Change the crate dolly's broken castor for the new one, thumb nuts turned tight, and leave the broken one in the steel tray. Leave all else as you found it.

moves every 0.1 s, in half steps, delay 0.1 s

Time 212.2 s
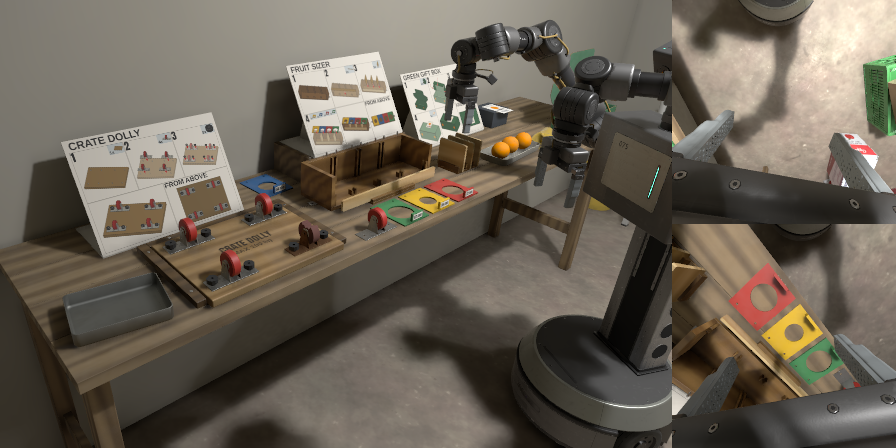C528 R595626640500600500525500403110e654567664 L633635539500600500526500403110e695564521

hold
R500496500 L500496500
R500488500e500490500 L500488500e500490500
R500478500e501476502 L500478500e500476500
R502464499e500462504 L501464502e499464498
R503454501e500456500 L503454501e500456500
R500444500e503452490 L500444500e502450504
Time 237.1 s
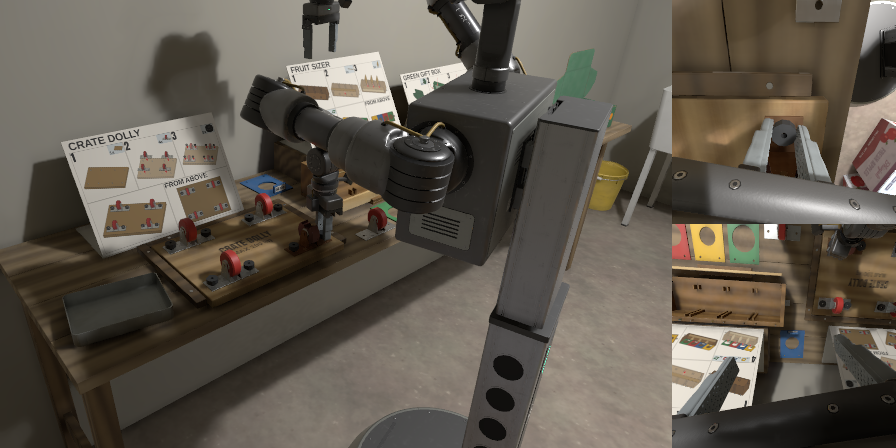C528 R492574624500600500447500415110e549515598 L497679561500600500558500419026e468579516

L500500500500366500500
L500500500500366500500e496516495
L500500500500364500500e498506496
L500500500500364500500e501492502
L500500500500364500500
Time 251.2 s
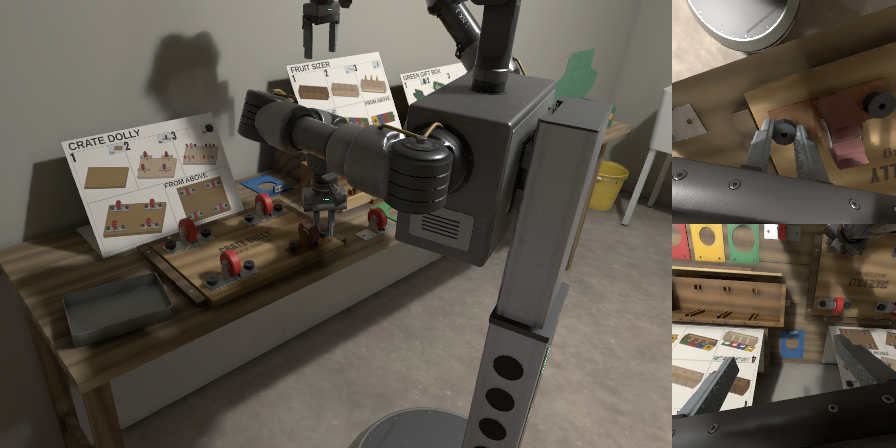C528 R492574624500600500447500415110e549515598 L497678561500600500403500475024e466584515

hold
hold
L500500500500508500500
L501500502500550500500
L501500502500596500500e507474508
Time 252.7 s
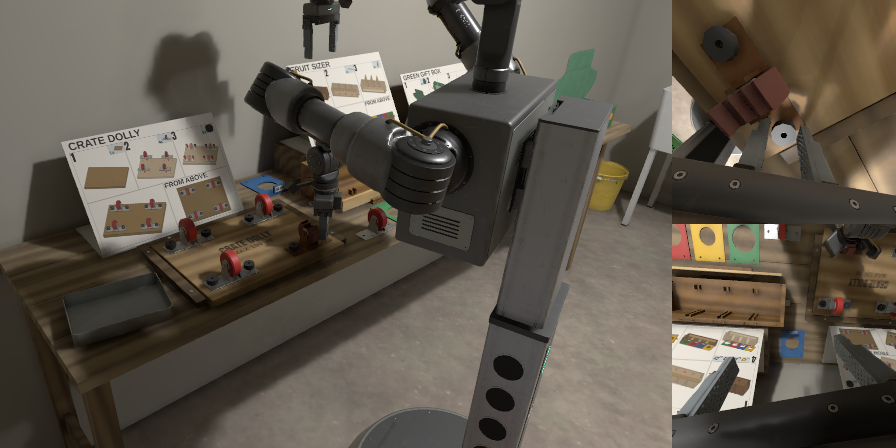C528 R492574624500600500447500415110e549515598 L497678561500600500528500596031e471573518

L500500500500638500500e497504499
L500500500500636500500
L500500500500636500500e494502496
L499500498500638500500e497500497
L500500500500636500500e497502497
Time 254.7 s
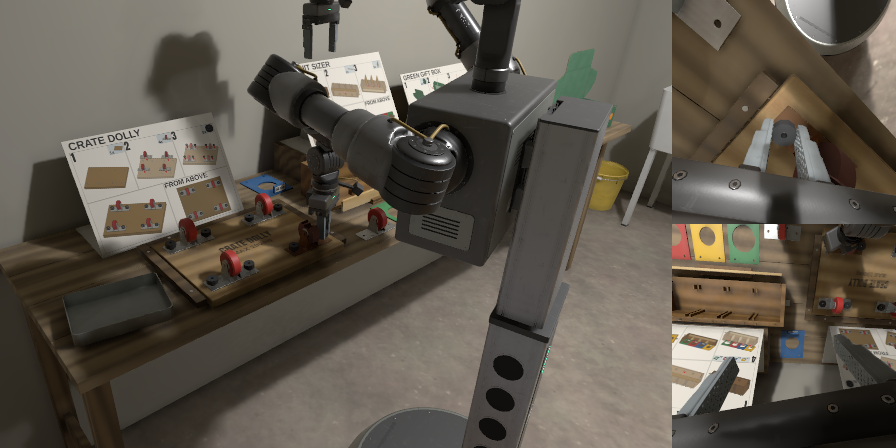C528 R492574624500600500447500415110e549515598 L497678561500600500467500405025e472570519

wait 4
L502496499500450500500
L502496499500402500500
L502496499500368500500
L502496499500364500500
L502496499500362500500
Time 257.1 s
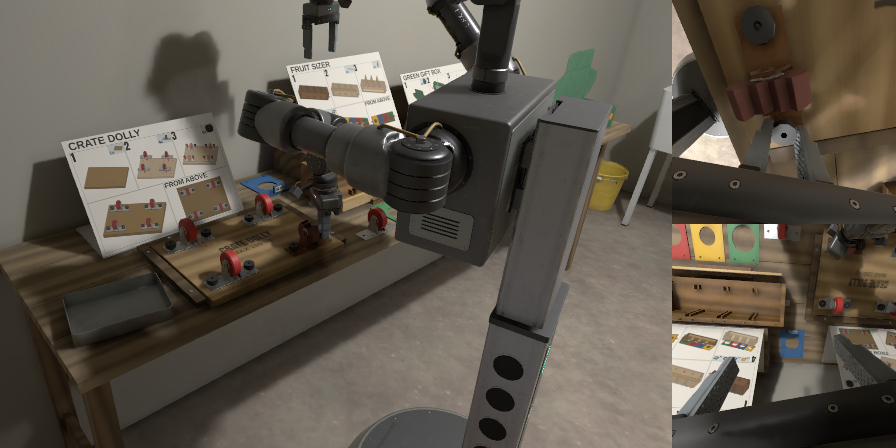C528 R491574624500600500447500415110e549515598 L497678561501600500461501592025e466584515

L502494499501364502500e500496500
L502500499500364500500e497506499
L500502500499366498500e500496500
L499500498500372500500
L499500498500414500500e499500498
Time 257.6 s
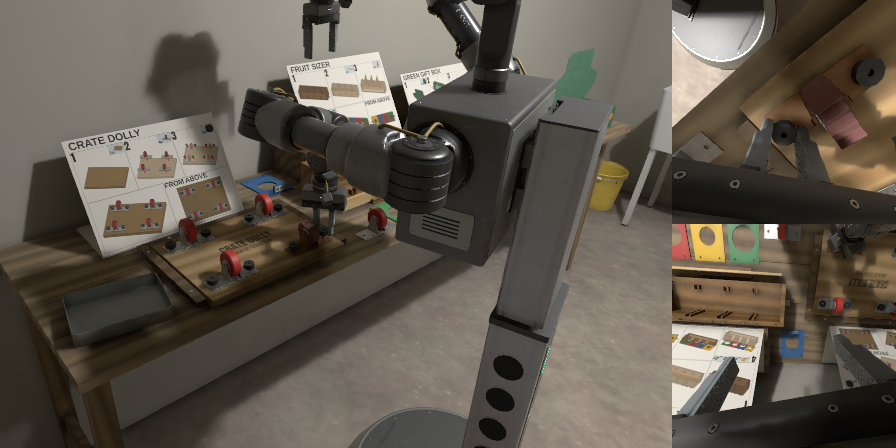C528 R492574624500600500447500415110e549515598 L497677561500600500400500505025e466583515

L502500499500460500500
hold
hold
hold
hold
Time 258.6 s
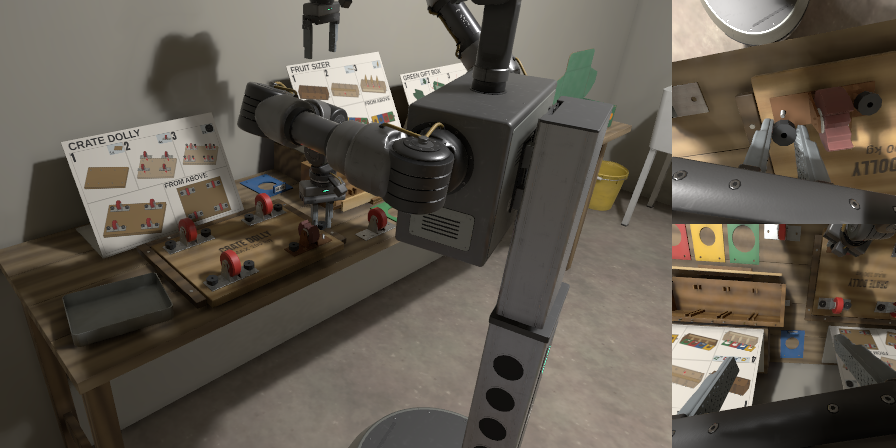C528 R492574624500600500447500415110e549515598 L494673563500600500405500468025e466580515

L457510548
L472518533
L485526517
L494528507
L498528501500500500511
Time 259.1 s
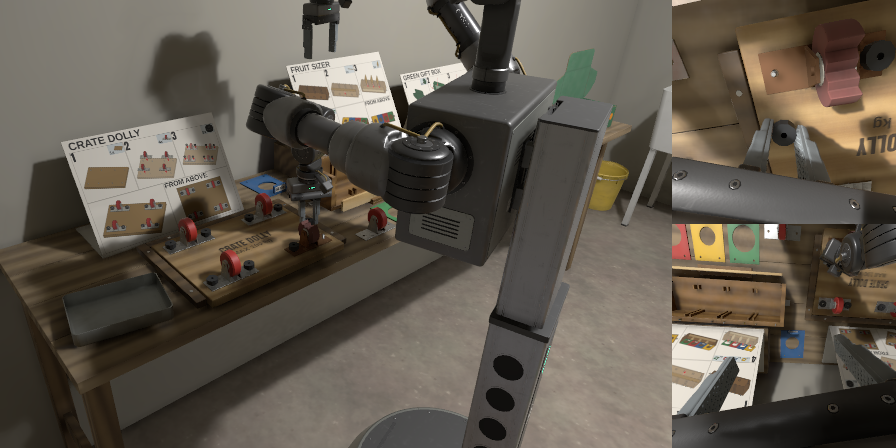C528 R492574624500600500447500415110e549515598 L487677572500600500405500468025e470583518

L500518500
hold
L500500500
hold
hold
hold
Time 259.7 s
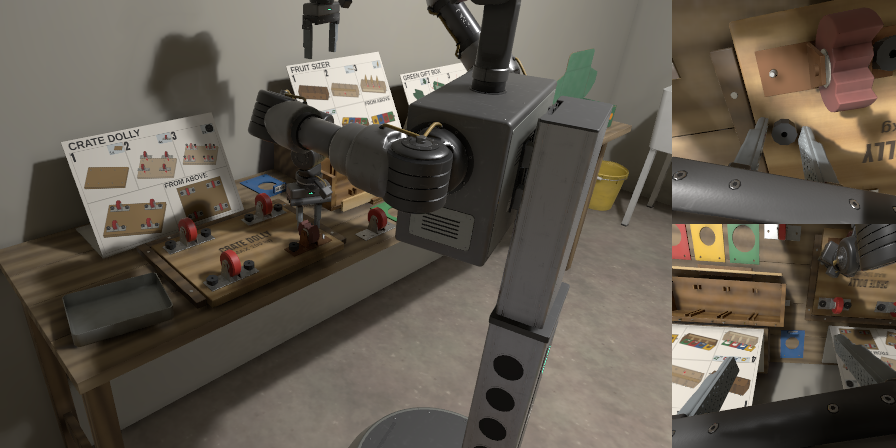C528 R492574624500600500447500415110e549515598 L487680572500600500405500468036e471586519

hold
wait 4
L500484500500510500500
L500468500500524500500
L500458500500560500500e500448500
L499460498500592500500e504438500
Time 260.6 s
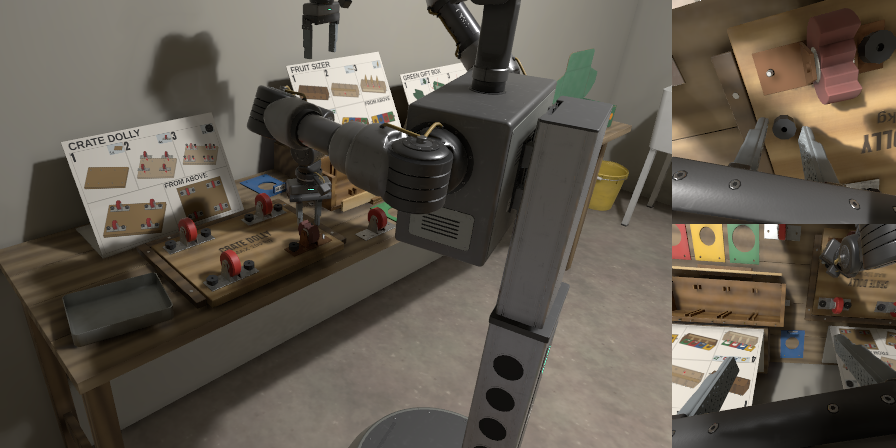C528 R492574624500600500447500415110e549515598 L486676572500600500403500477036e470583519

L500460500500612500500
L500462500500616500500
L500460500500620500500
L502462499500620500500
L502462499500620500500
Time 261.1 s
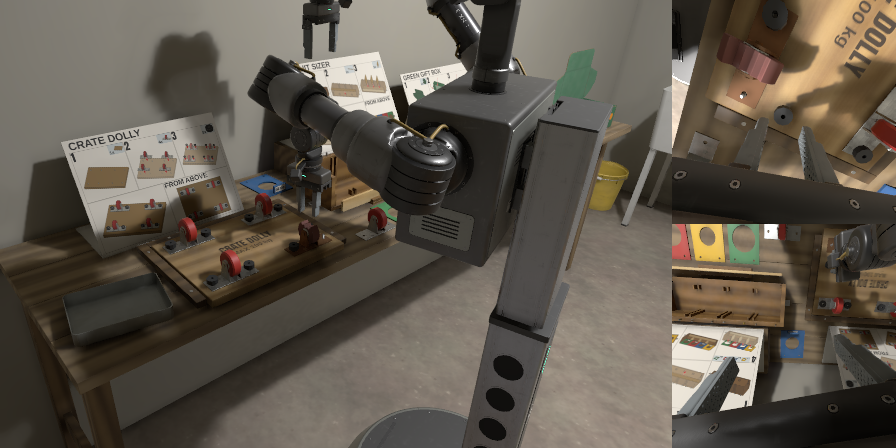C528 R492574624500600500447500415110e549515598 L486667572500600500423500564036e472570519

L501464497500620500500e508454494
L497468493500618500500e503462492
L495474489500618500500e497470488
L493480483500620500500e497470486
L493484479500620500500e491478484
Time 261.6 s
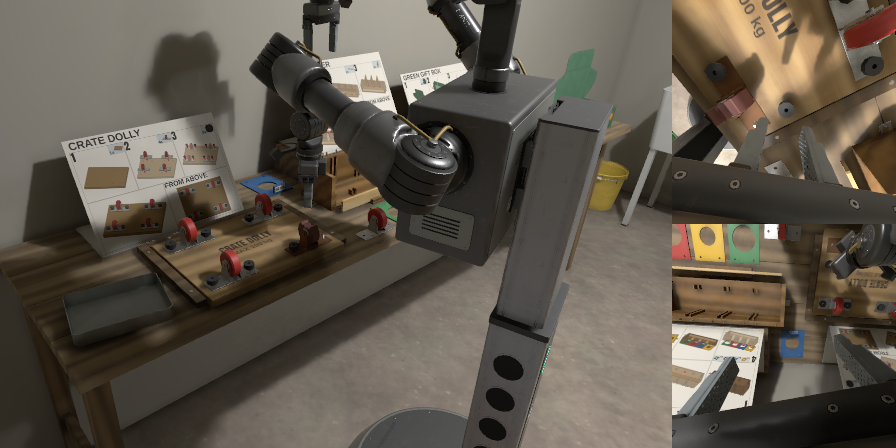C528 R492574624500600500447500415110e549515598 L486659570500600500511500599036e474559518

L493490473500618500500e488478481
L492494469500618500500e482484477
L490498465500618500500e482484477
L487498464500620500500
L489498463500620500500e484484476
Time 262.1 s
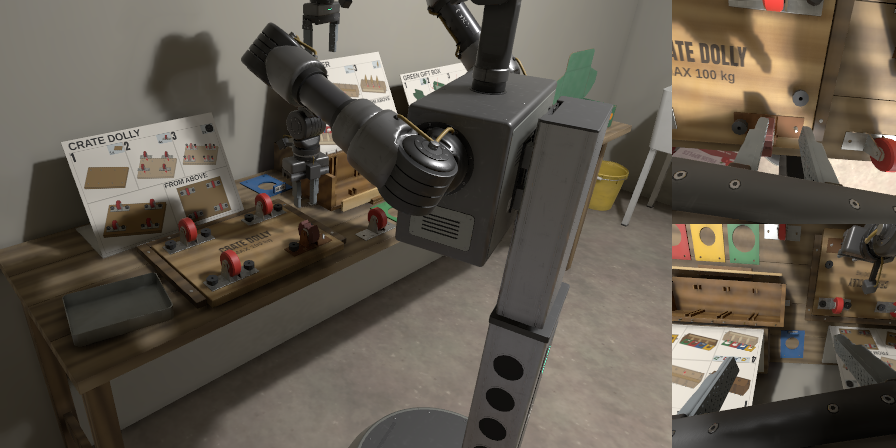C528 R492574624500600500447500415110e549515598 L484658563500600500593500538036e470553512

L491500463500620500500e484484476
L489500463500618500500
L487500464500620500500e486484477
L489500463498620501500e486486477
L489500463498620501500
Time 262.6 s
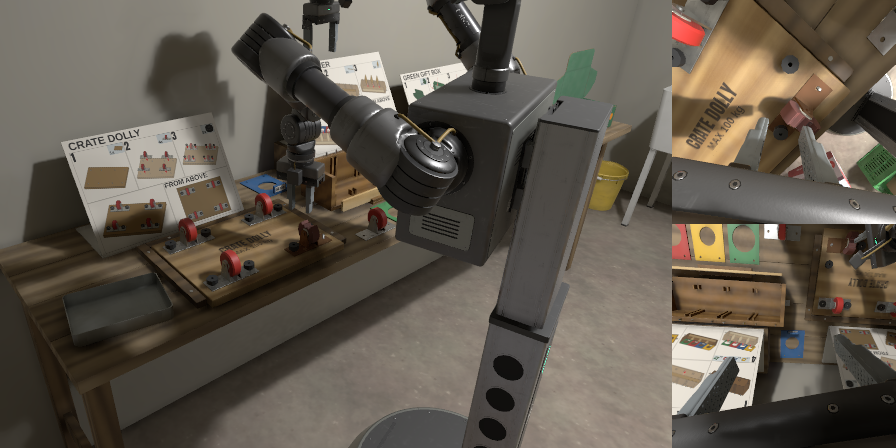C528 R492574624500600500447500415110e549515598 L481658554500600500583500444036e467549506

L489498463500618500500e486488476
L489498463499616498500e482490473
L492500464499612498500e475502471
L490500470500602500500e482500477
L495502476500578500500
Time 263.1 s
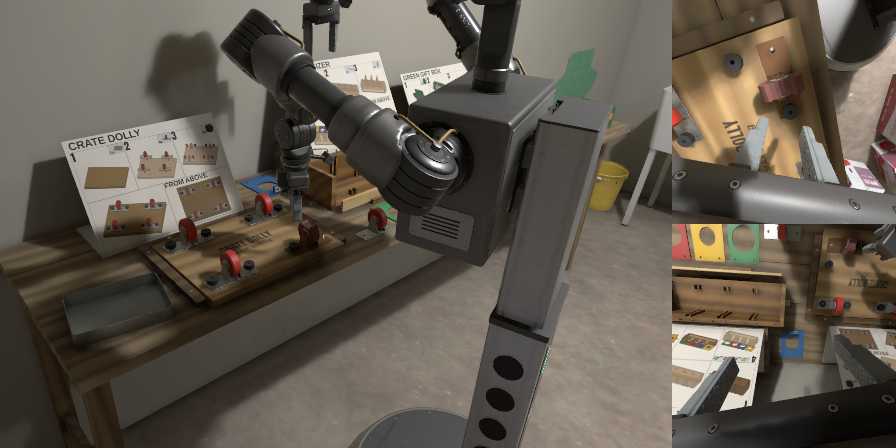C528 R492574624500600500447500415110e549515598 L479657547500600500512500401036e464547502

L495500483500554500500
L499500492498528501500
L498498496500512500500
hold
L500500500500500500500
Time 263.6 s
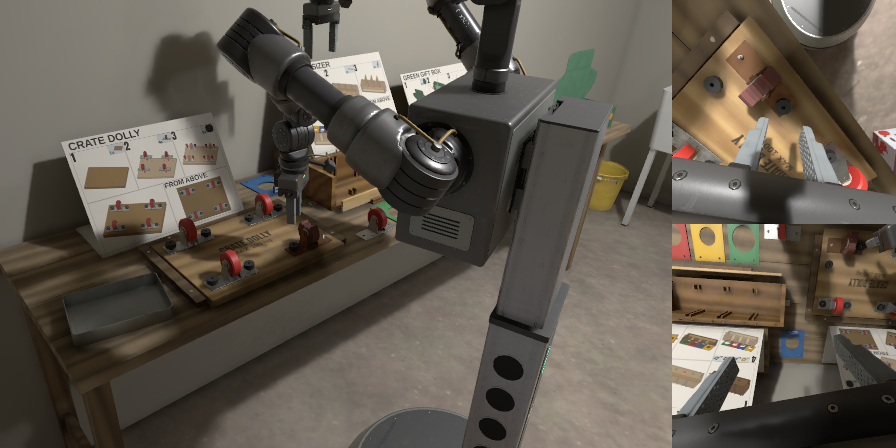C528 R492574624500600500447500415110e549515598 L478658544500600500479500402036e463546499

L500500500
L500512500500500500497
L500530500
L500556500
L500576500
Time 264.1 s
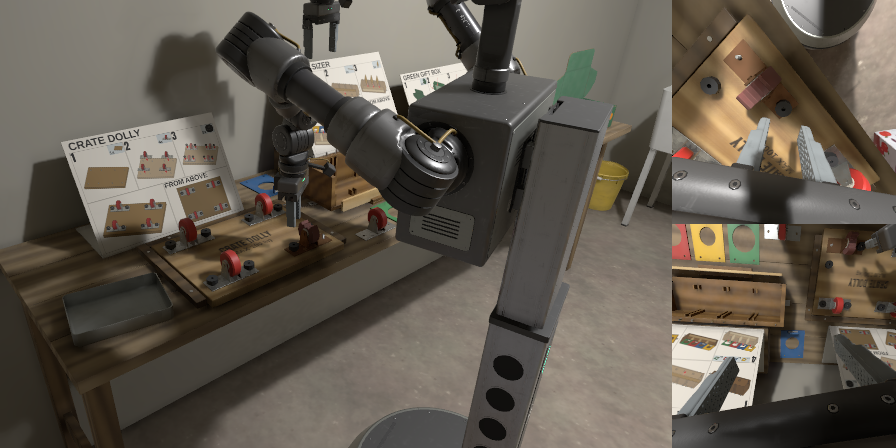C528 R492574624500600500447500415110e549515598 L478661544500600500479500402033e462548500

L500578500
L502566499
L500548500
L502540499
L500528500
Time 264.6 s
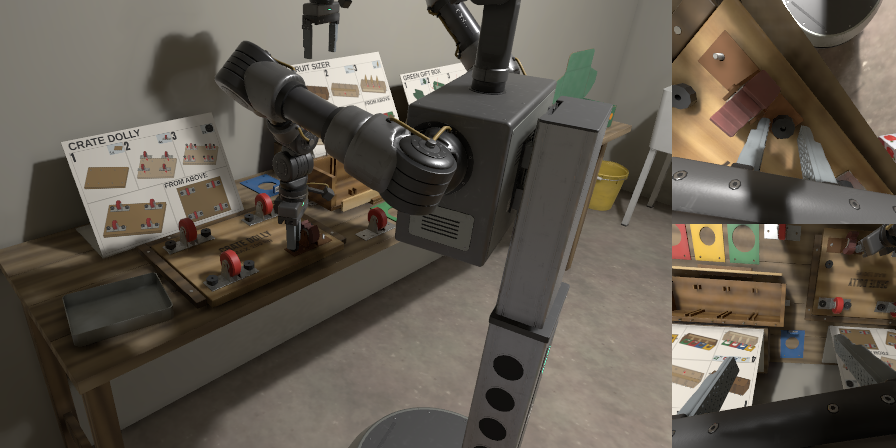C528 R492574624500600500447500415110e549515598 L478677544500600500479500402033e460561504

hold
hold
hold
L502500499498498501485
hold
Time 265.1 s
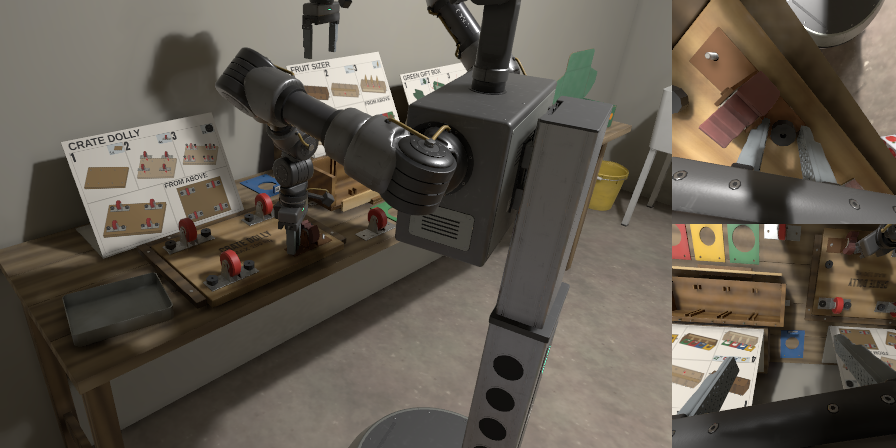C528 R492574624500600500447500415110e549515598 L478679544500600500479500402033e460564505

L500500500500500500500
hold
hold
L499500498500500500492
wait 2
L500500500500450500500e484524487
L500500500500402500500
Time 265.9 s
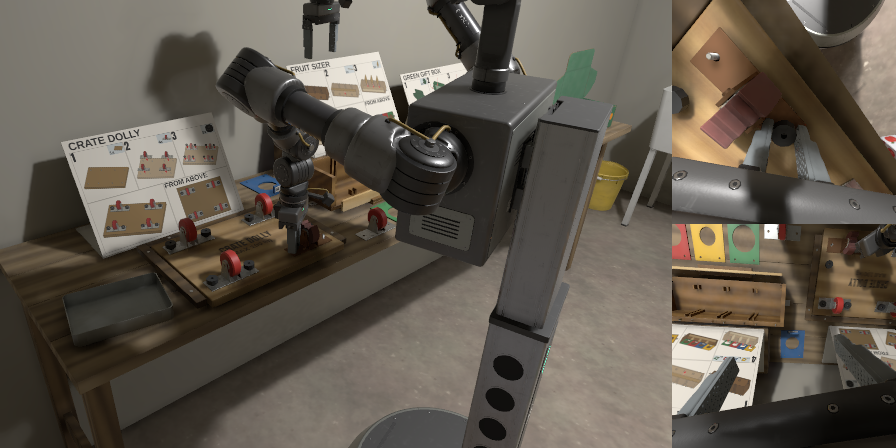C528 R492574624500600500447500415110e549515598 L478679544500600500479500402026e460564505

L499498498500368500500
L499498498500364500500
L499498498500364500500
L499498498500364500500
L499498498500364500500
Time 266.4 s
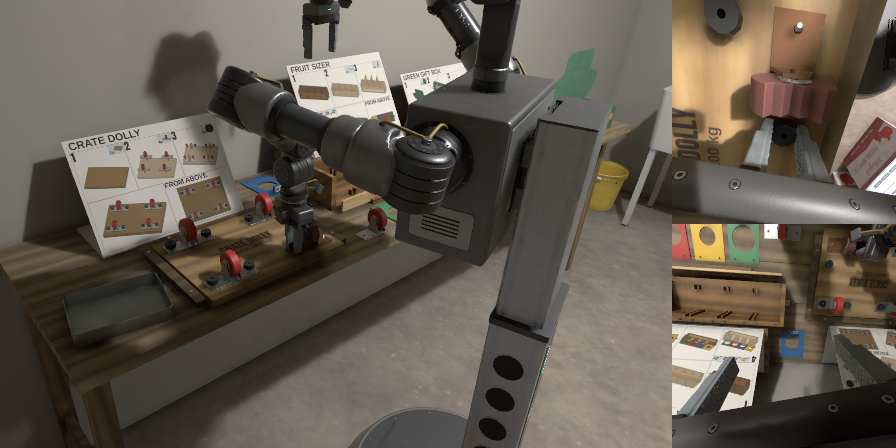C528 R492574624500600500447500415110e549515598 L478679544500600500567500426026e455572501

L499498498500364500500
L499498498500364500500e491528489
L499500498500366500500
L499500498500366500500
L501498497500366500500e498514494
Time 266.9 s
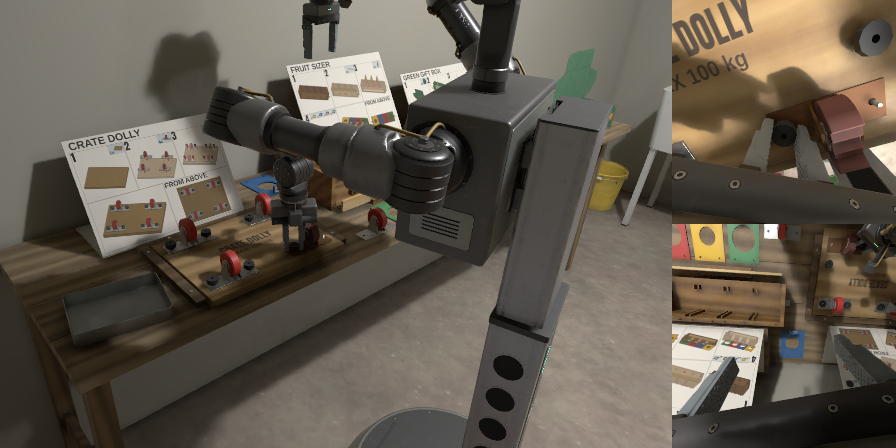C528 R492574624500600500447500415110e549515598 L478679544500600500596500528026e452580498

L501498497500364500500
L501498497500364500500
L501498497500364500500e494524496
L501498497500366500500e497510499
L502498499500366500500e500500500
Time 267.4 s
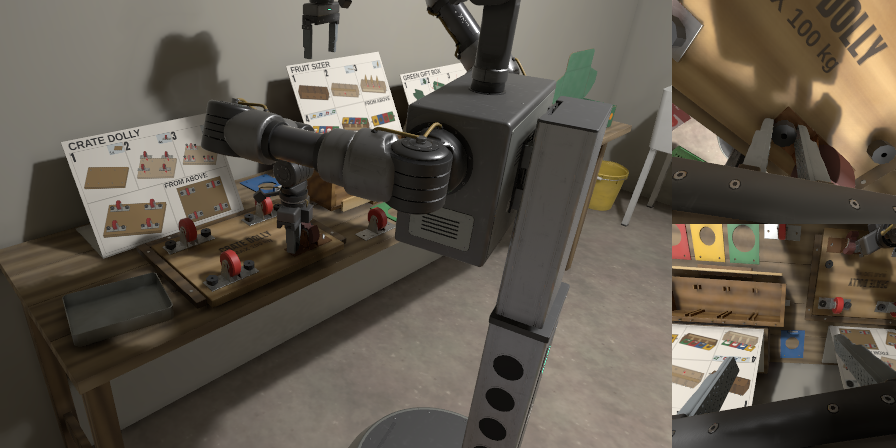C528 R491574624500600500447500415110e549515598 L478679544500600500518500598026e451585496

L502500499500364500500e502492504
L502498499500366500500
L502498499500366500500e501494502
L500498500500364500500
L500498500500364500500e501492502
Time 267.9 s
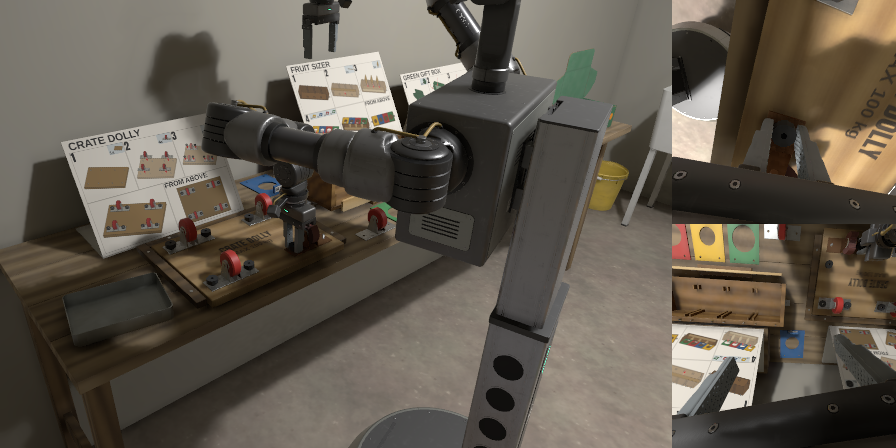C528 R491574624500600500447500415110e549515598 L478679544500600500420500560026e451585496

L500498500500366500500e500496500
L500500500500374500500
L500500500500408500500
L500500500500450500510
L500500500500482500505
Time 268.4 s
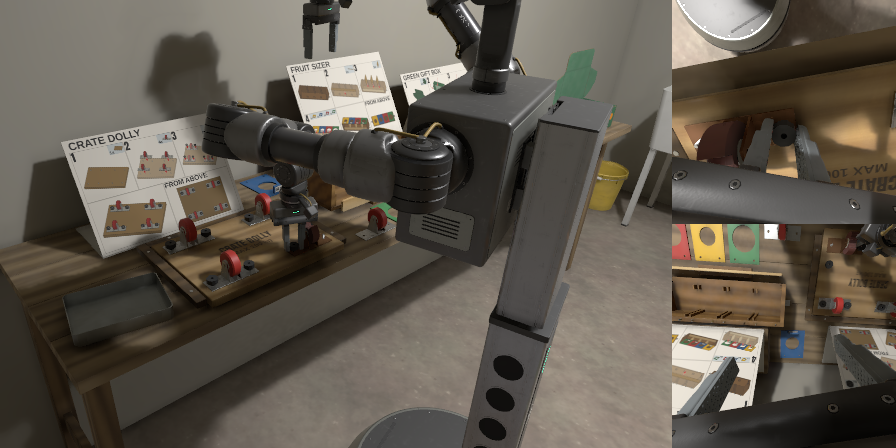C528 R492574624500600500447500415110e549515598 L478679544500600500408500460026e451586496

hold
hold
hold
hold
L500498500500510500500
L500498500500550500500
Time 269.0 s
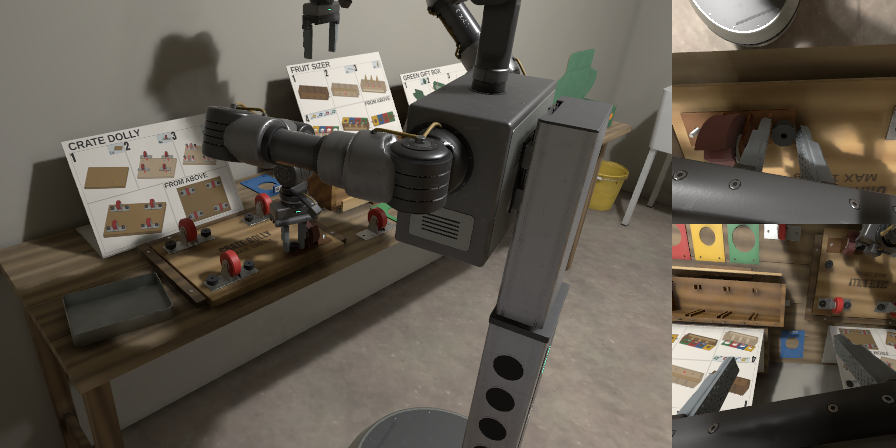C528 R492574624500600500447500415110e549515598 L478679544500600500410500456031e451587496

L500500500500596500500e506474508
L502500499500628500500
L502500499500634500500
L500498500500636500500
L497500499500636500500e509468511
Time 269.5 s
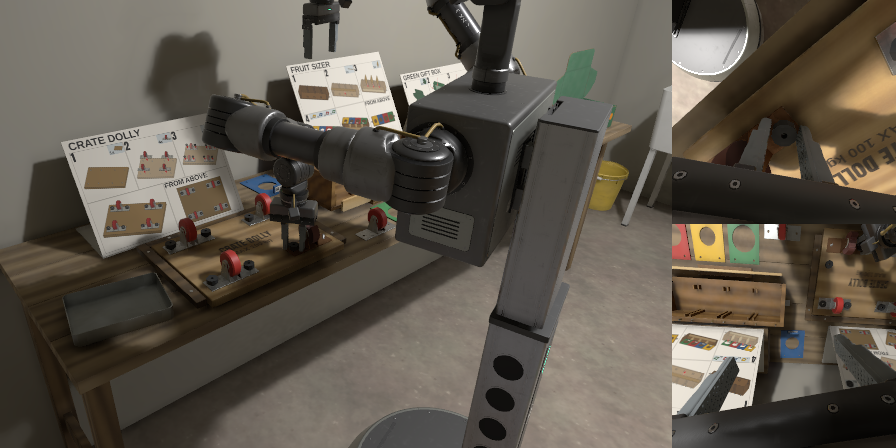C528 R492574624500600500447500415110e549515598 L478679544500600500404500528031e452582497

L499500498500636500500
L502500499500636500500
L500498500500638500500
L500498500500636500500e515468515
L500500500500636500500
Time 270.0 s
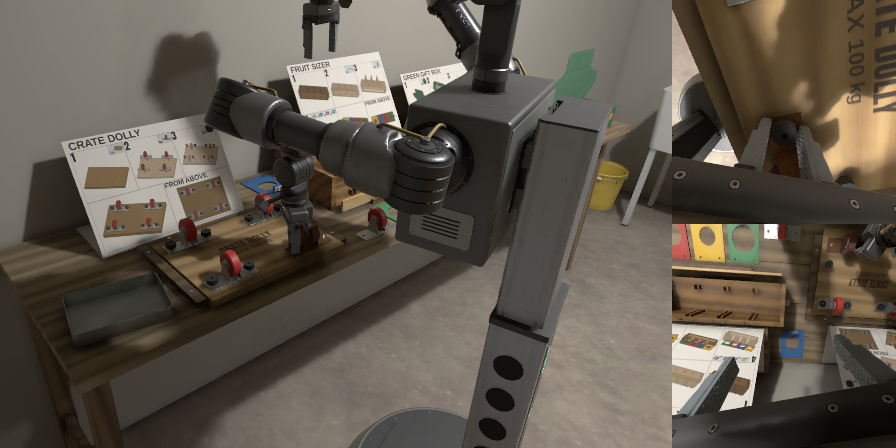C528 R492574624500600500447500415110e549515598 L478679544500600500483500599031e454575500

L500500500500634500500
L500500500500636500500
L500498500500636500500
L500500500500636500500e507486506
L500498500500636500500e500498500
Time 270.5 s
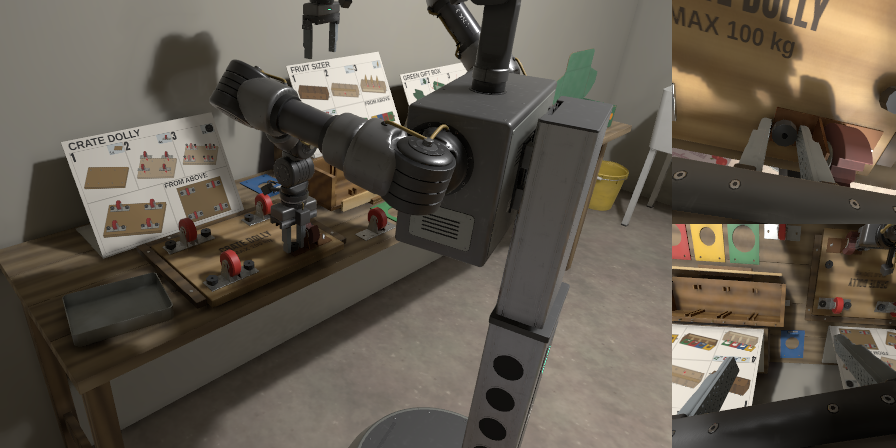C528 R492574624500600500447500415110e549515598 L478679544500600500581500558031e457569503

L502500499500636500500
L500500500500636500500e500502500
L500500500500636500500e500500500
L500500500499634498500e497508497
L500498500500636500500e500500500
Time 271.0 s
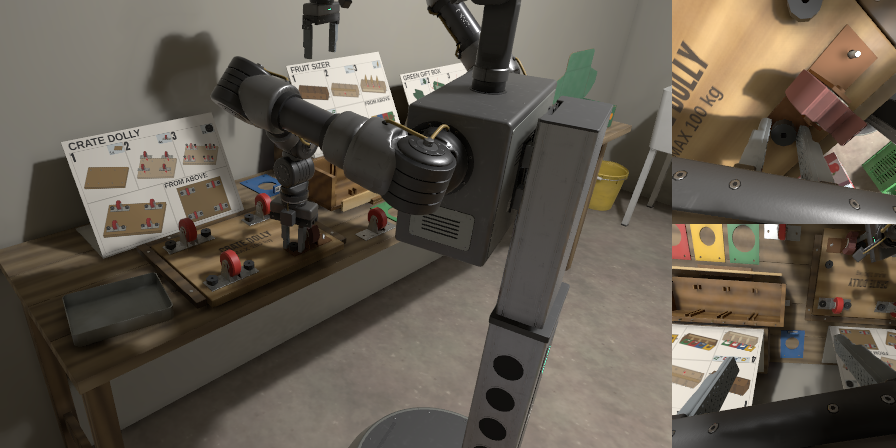C528 R492574624500600500447500415110e549515598 L478679544500600500588500452031e457568503

L500500500500636500500e500502500
L500498500500638500500e503496503
L500500500500628500489
L500500500500586500500
L500500500500540500500
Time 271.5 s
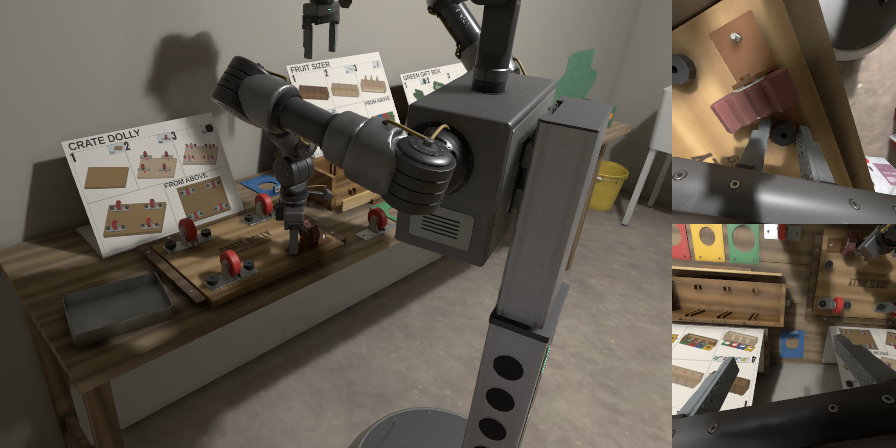C528 R492574624500600500447500415110e549515598 L478679544500600500497500400031e458567503

hold
hold
hold
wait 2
L499498498500450500500
L499498498500400500500
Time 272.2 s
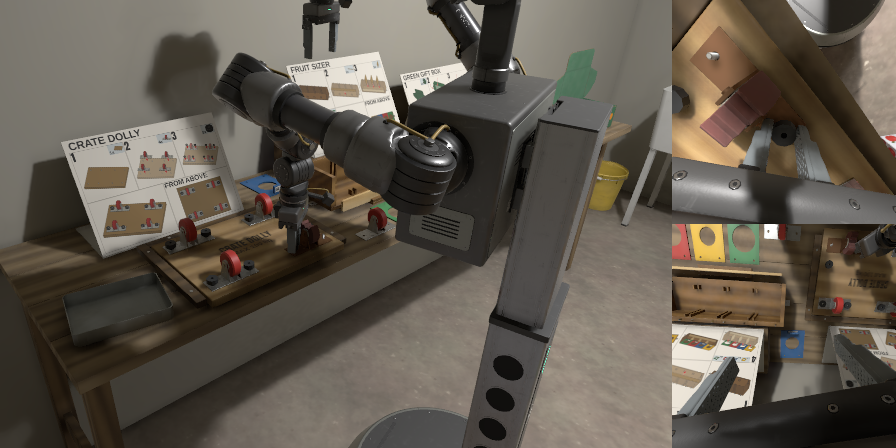C528 R492574624500600500447500415110e549515598 L478679544500600500479500402026e458566504

L499498498500368500500
L499498498500366500500
L500498500500366500500
L500498500500364500500
L500498500500364500500e488524487
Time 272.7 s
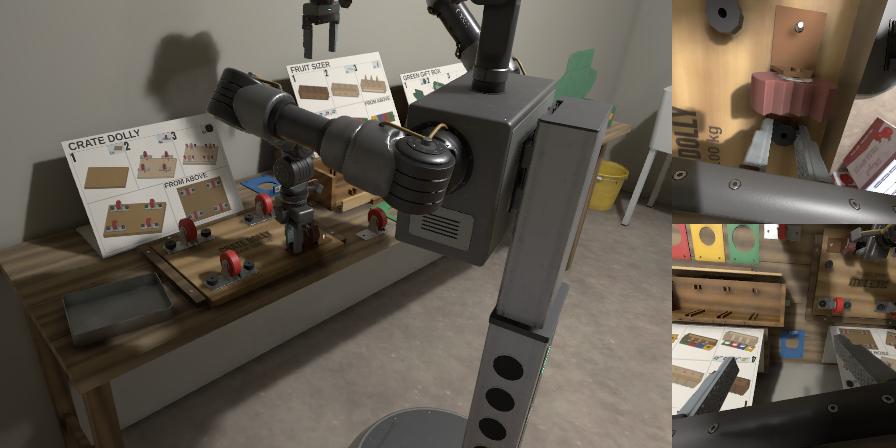C528 R492574624500600500447500415110e549515598 L478679544500600500567500426026e455573501

L499498498500366500500
L499498498500366500500
L499498498500366500500
L499498498500364500500
L500498500500364500500e494526492
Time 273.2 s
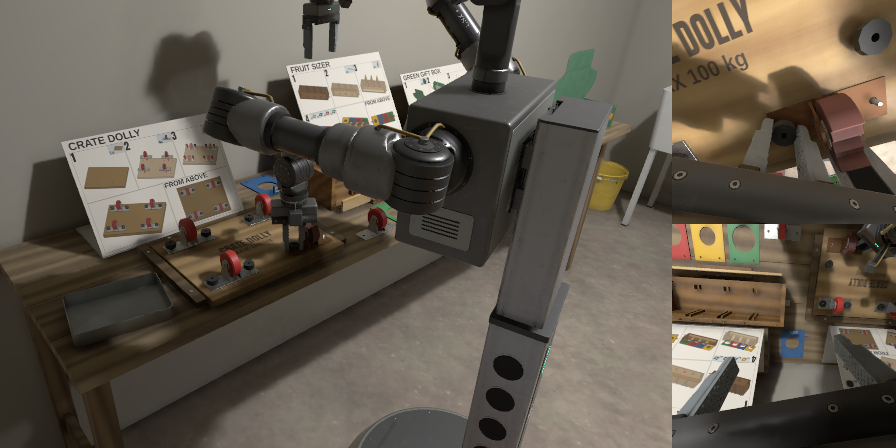C528 R492574624500600500447500415110e549515598 L478679544500600500592500538026e452581497

L500498500500366500500
L500498500500366500500e496514495
L499498498500366500500e497500497
L499498498500366500500
L500498500500366500500e500494500
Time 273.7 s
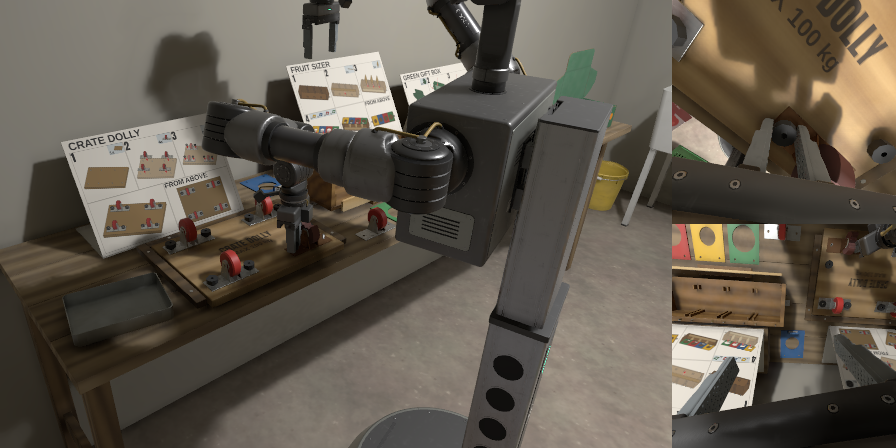C528 R492574624500600500447500415110e549515598 L478679544500600500518500598026e451584496

L500498500500366500500e500496500
L500498500500364500500e501490502
L500498500500366500500e498498501
L500498500498366501500
L500498500498366501500e500498504
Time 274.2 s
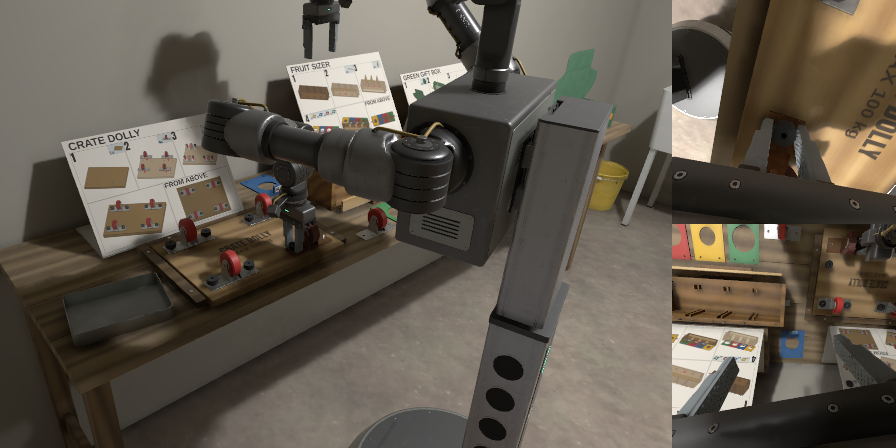C528 R492574624500600500447500415110e549515598 L478679544500600500420500560026e451584496

L499498498500364500500e497498499
L500498500500372500500
L500498500500410500500
L500498500500448500510
L500498500500482500505
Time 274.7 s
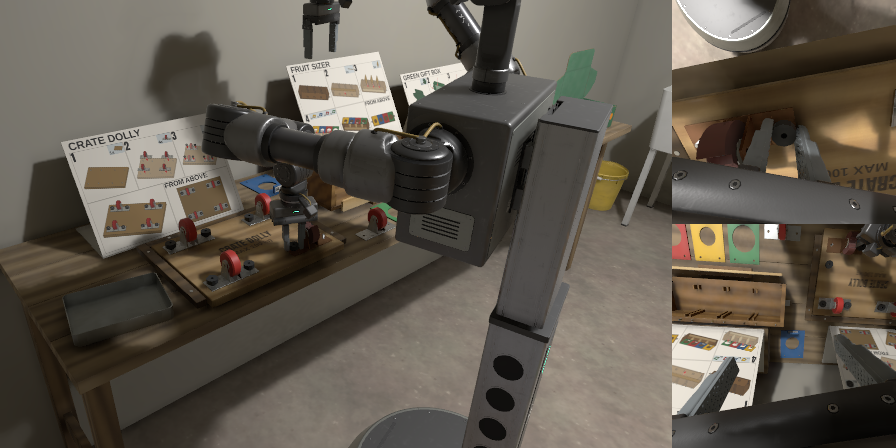C528 R492574624500600500447500415110e549515598 L478679544500600500407500464026e451586495

hold
hold
hold
hold
L501500497500508500500
L501500497500550500500e502488504
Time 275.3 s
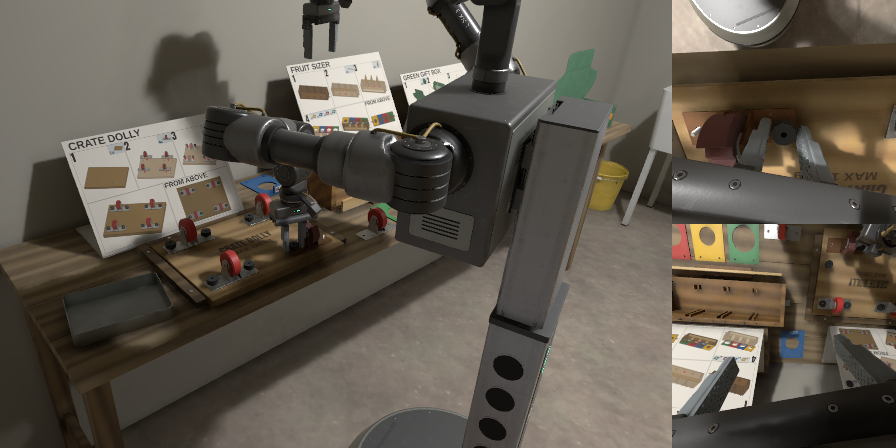C528 R492574624500600500447500415110e549515598 L478679544500600500410500456031e451586495

L500500500500596500500
L501500502500628500500e505470511
L500500500500636500500
L500498500500636500500
L500500500500636500500e506470508
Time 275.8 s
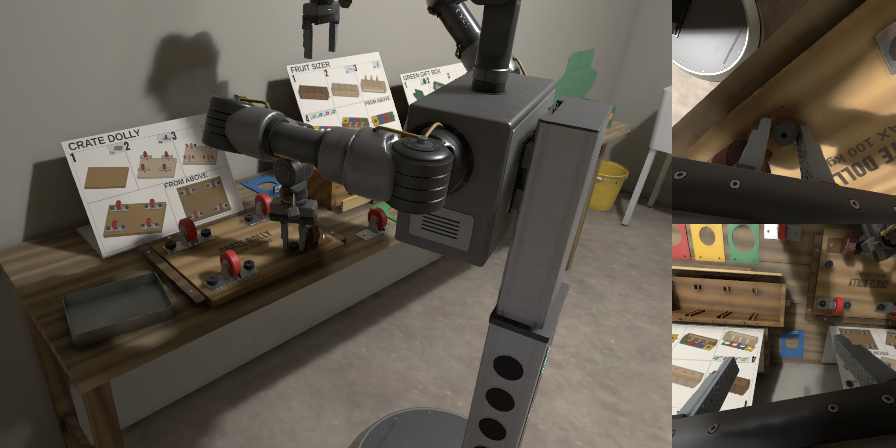C528 R492574624500600500447500415110e549515598 L478679544500600500404500528031e452582497

L502500499500634500500
L502500499500636500500
L500498500500638500500e512466513
L500498500500636500500
L499498498500638500500
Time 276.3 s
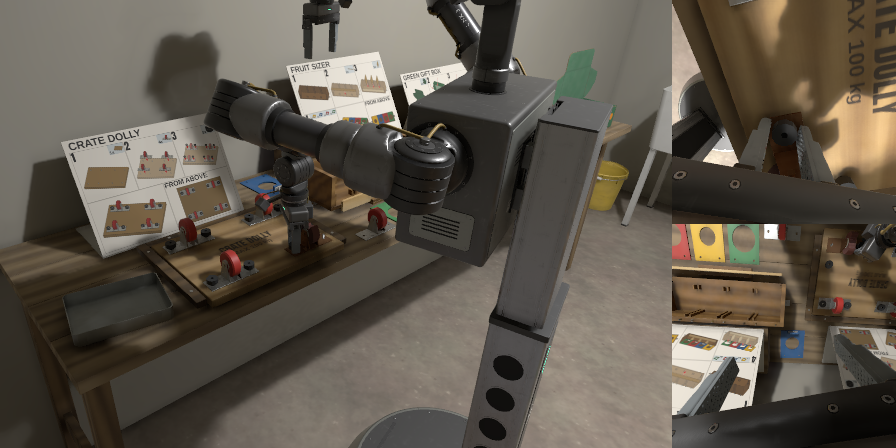C528 R492574624500600500447500415110e549515598 L478679544500600500482500598031e454575500

L500500500500636500500e514470514
L499500498500636500500
L500500500500636500500
L500500500499636498500e503488501
L500500500499636498500
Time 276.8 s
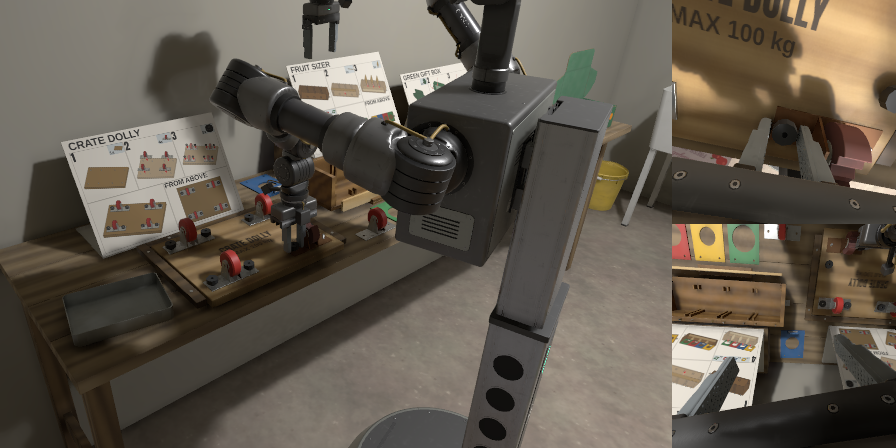C528 R492574624500600500447500415110e549515598 L478679544500600500581501558031e457568503

L500500500499636498500e497502497
L500500500500636500500e500500500
L500500500500636500500e497506497
L500500500500636500500
L500498500500636500500e496500495
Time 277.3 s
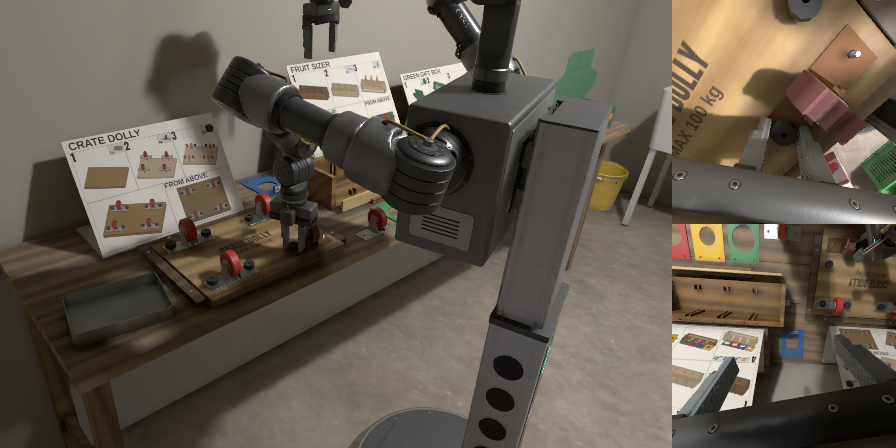C528 R492574624500600500447500415110e549515598 L478679544500600499588500452031e458568503

L500498500500636500500
L502500499499636498500e497504497
L500500500500628500489
L500500500500588500500
hold
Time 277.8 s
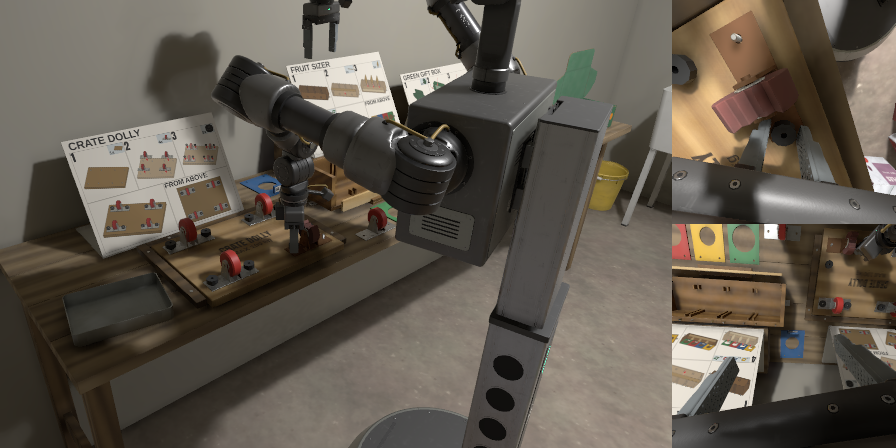C528 R492574624500600500447500415110e549515598 L478679544500600500496500400030e458567503

L500500500500508500500
hold
hold
L500500500500450500500
L500498500500400500500
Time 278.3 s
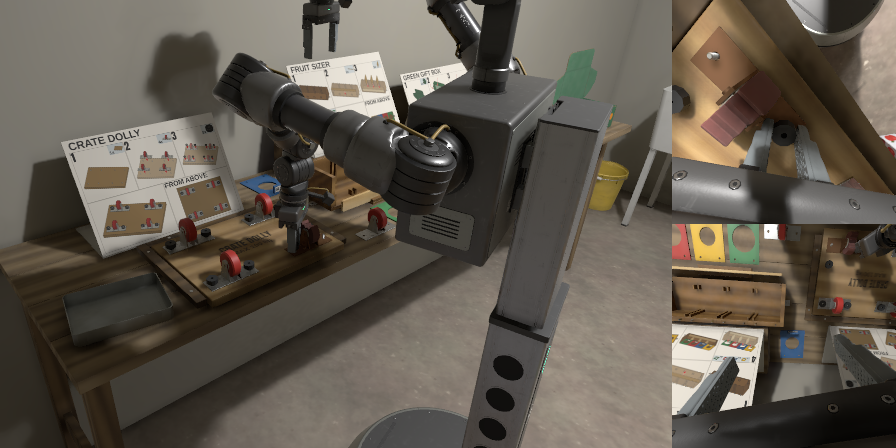C528 R492574624500600500447500415110e549515598 L478679544500600500480500402025e458566504

L500498500500368500500
L499498498500366500500
L499498498500366500500
L500498500500366500500
L502500499500364500500e488526487
